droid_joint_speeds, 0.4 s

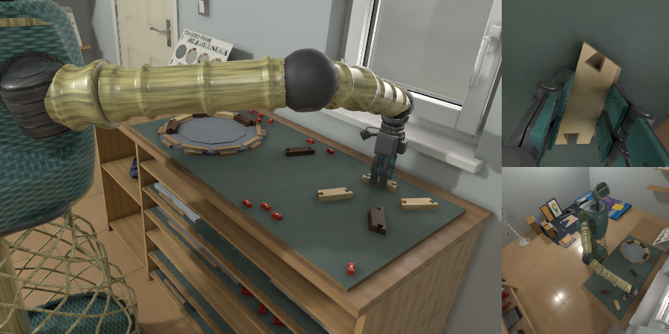R joints 104 41 55 67 -69 -71 -92, 921 -424 41, 0 0 -100, 93 36 0, 33. Torso joints 613. Base. Camera -25 -1106 625, 50 73 -46, 84 -54 5

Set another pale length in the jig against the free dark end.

[0.02, 0.00, 0.00, 0.01, 0.01, -0.01, 0.00, 1.00, 0.000, 0.000, 0.000, 0.000]
